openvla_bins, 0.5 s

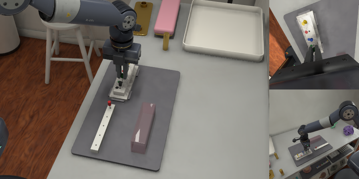R -40 -49 1119, -1 71 71, 97 17 -16, 9. Camera 833, 0 -71 -71

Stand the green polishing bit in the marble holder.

128 134 135 128 128 128 18
